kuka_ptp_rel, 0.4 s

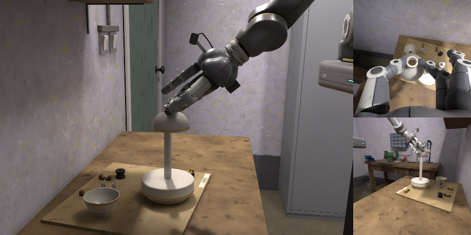R joints -65 40 -50 124 27 -12 115, 668 108 303, 73 -19 -65, -25 -97 0, 25, tips 0 -25 176, 30 95 176, 0 23 178, -30 95 176. Torso joints 924. Camera 856 937 482, -22 -94 -24, -97 23 1

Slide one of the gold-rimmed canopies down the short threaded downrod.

PTP_REL {A1 17.48, A2 -12.27, A3 8.95, A4 7.23, A5 -19.79, A6 -11.94, A7 2.21}
GRIP(10.5)
SET_torso({t1 1.8})
